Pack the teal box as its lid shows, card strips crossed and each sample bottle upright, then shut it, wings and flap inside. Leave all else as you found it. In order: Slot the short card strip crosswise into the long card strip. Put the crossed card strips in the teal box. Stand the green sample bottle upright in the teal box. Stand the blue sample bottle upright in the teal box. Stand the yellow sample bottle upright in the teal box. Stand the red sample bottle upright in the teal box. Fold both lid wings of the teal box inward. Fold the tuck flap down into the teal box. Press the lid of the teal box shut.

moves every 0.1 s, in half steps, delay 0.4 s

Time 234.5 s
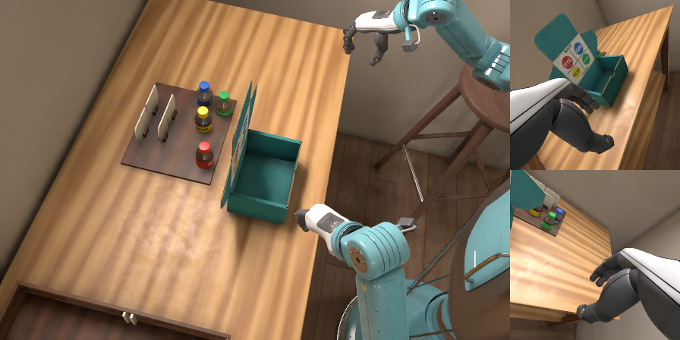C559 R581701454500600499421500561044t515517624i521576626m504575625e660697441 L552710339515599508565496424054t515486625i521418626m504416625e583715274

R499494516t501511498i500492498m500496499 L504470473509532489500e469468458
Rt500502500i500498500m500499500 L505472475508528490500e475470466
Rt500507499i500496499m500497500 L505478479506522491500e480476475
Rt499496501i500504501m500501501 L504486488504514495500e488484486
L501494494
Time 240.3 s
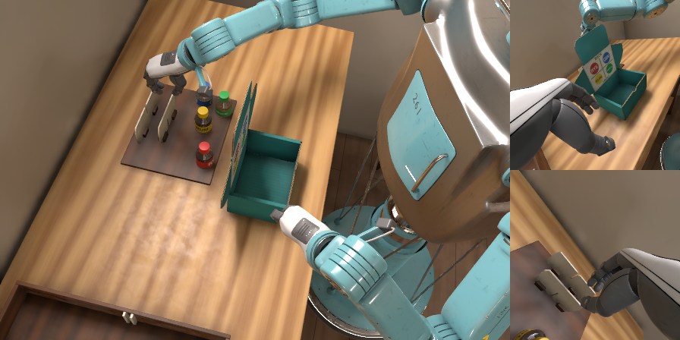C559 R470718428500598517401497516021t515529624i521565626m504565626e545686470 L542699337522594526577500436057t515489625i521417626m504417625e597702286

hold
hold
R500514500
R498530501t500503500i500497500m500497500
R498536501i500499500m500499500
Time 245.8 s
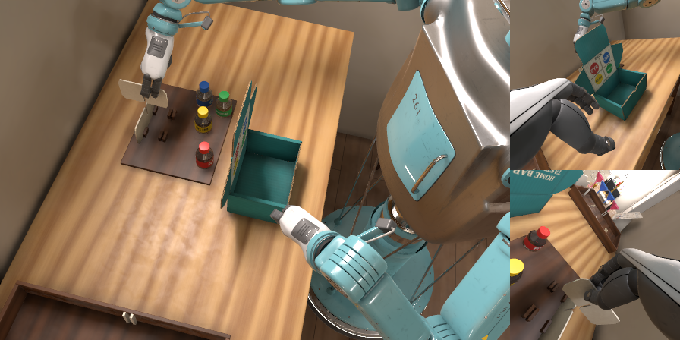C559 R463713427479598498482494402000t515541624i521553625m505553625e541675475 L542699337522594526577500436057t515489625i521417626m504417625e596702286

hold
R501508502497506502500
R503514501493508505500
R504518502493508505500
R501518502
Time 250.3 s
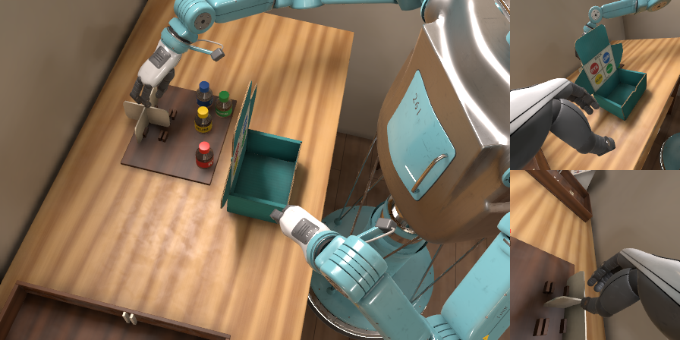C559 R462721427481598501431487429022t515528624i521565625m504565626e548682482 L542699337522594526577500436057t515489625i521417626m504417625e596702286

R492500496495538496500
R492502496495536496500
R491504494497536495500
R491504494497538495500
R487504492495538496500
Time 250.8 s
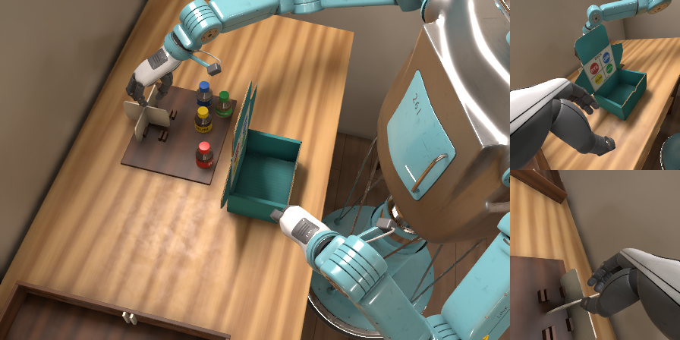C559 R461721427485599502410488458022t515528624i521565625m504565626e548683480 L542699337522594526577500436057t515489625i521417626m504417625e597702286

R485506493495536496500
R483510490495536496500
R482512488497534495500
R483510490498528497500
R485506493499522498500
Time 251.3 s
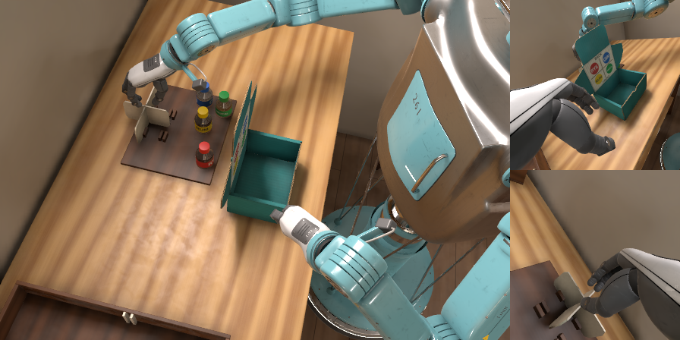C559 R458722425490600502401491490022t515528624i521565625m504565626e545685472 L542699337522594526577500436057t515489625i521417626m504417625e596702286

R492504496
R497502499500504500500
hold
R500500500
hold
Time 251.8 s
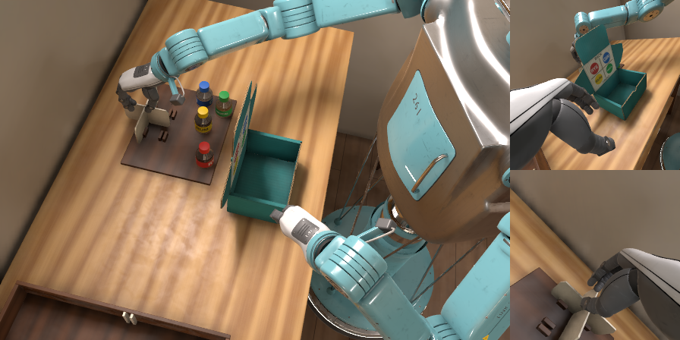C559 R455724423494600501401494515022t515528624i521565625m504565626e542685461 L542699337522594526577500436057t515489625i521417626m504417625e596702286

R502506499t500502500i500498500m500498500
R502520499t501506499i500496499m500497499
R502530499498500501500t500502500i500498500m500497500
R502530499t500503499i500498499m500498499
R502530499t501510497i500493498m500496499
R500528500t500499500i500501500m501500500
R500520500t500506499i500497500m500498500
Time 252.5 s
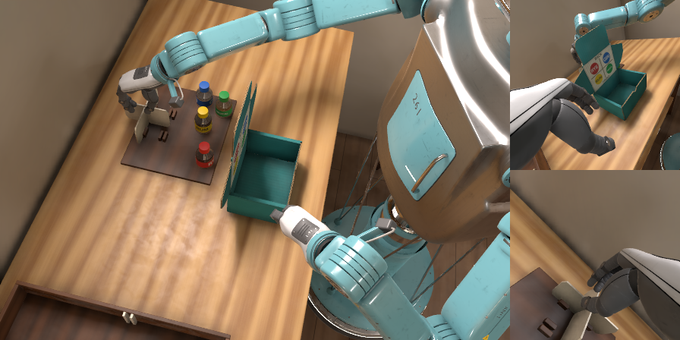C559 R455726423494600502402494517018t515530624i521563625m504564625e542685460 L542699337522594526577500436057t515489625i521417626m504417625e597702286

R500510500t499495502i500503502m500500501
Rt500502500i500499500m500499500
Rt501510497i500493498m500496499
Rt500502501i500496500m500496500
Rm500496501
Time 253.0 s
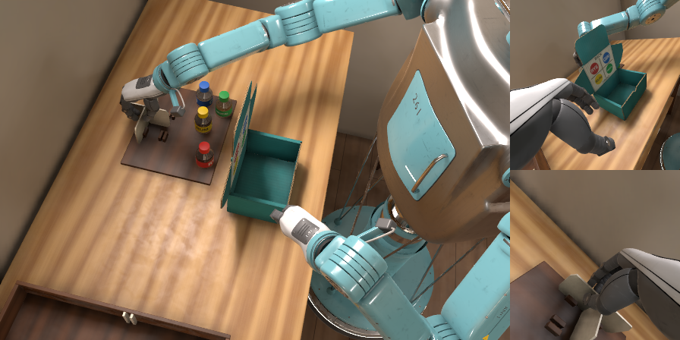C559 R455733422494600501402494517010t516535623i521560624m504561625e543688459 L542699337522594526577500436057t515489625i521417626m504417625e597702286

Rt499493502i500504501m500496501
Rm500495500
Rt500501500i500499500m500499500
Rt501512497i499492498m500498498
Rt500503500i500498500m500497500
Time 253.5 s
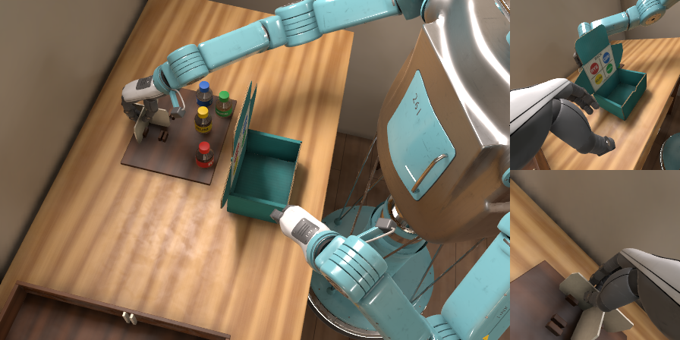C559 R455733422494600501402494517003t515538624i521556625m504557625e543688459 L542699337522594526577500436057t515489625i521417626m504417625e597702286

Ri500497500m500500501
Rt500505498i500498499m500498499
Rt502515494i499492497m500496497
Rt503523490i499488494m501493495
Rt502520491
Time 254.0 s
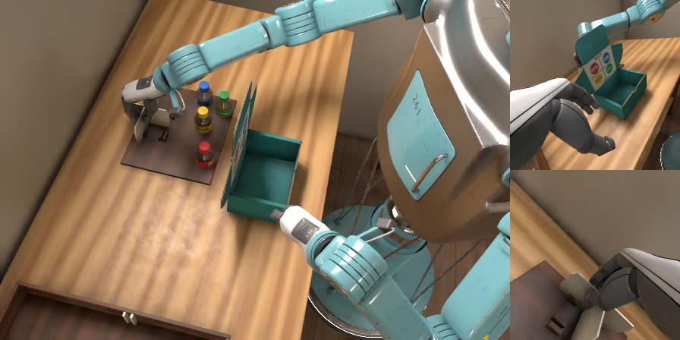C559 R455733422494600501402494517000t515539624i521555625m504554625e543688459 L542699337522594526577500436057t515489625i521417626m504417625e597702286

Rt502519492m501492496
hold
hold
R500482500e493488507
R500462500
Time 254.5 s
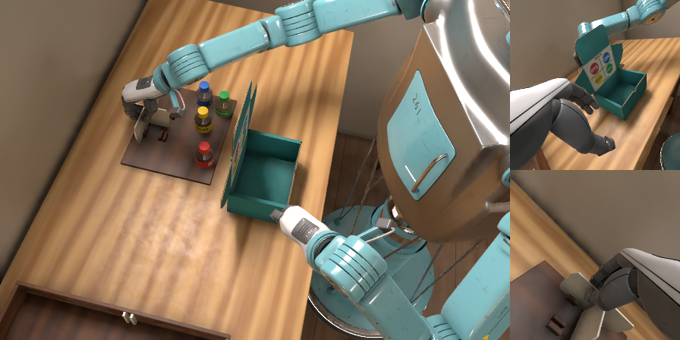C559 R455733422494600501402494517000t515541623i520554624m504553625e543688459 L542699337522594526577500436057t515489625i521417626m504417625e597702286

R500446500
R506438498499498498500
R517422493500492500500
R528408491500488500500
R537402487502486499500
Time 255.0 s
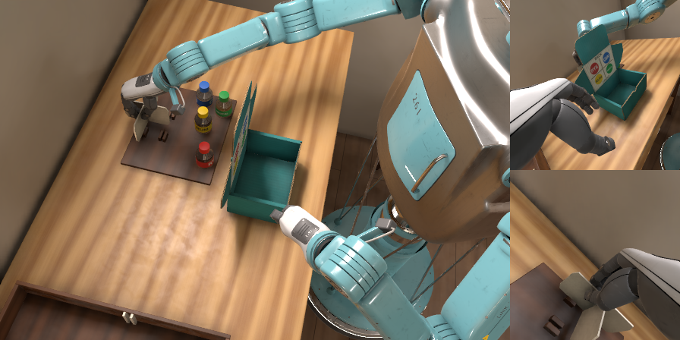C559 R455730422494600501402493517000t515541623i520554624m505553625e542686460 L542699337522594526577500436057t515489625i521417626m504417625e597702286

R543400485501486497500
R550402481499486498500
R556406479500486500500e491470518
R562410477500486500500
R565414475501486497500
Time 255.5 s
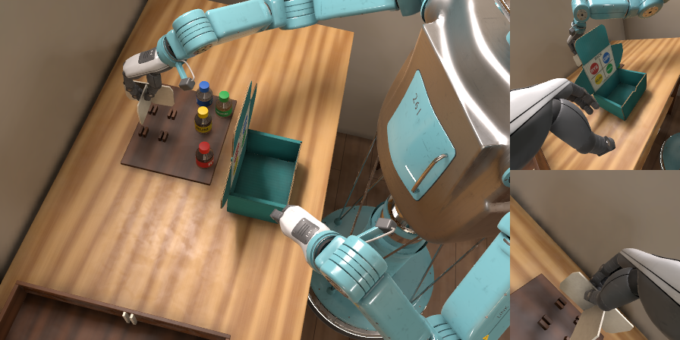C559 R460709421493600500401493510000t515541623i520554624m505553625e541681465 L542699337522594526577500436057t515489625i521417626m504417625e597702286

R568418473501488497500
R575422471500488500500
R578426469500490500500e487454502
R580430468499490498500e485432510
R584434467501490497500e486420512
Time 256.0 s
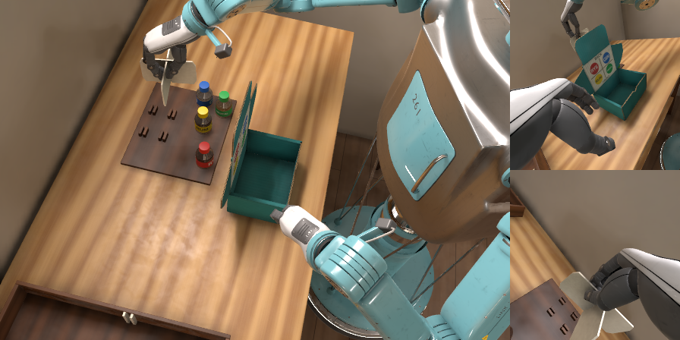C559 R473687416493600499400493498000t515541623i520554624m505553625e539674469 L542699337522594526577500436057t515489625i521417626m504417625e596702286

R587440465501492497500e489418505
R591448462499494498500e493416500
R593454458499494498500e495416493
R596466456499494498500e498418482
R598478452e500416476
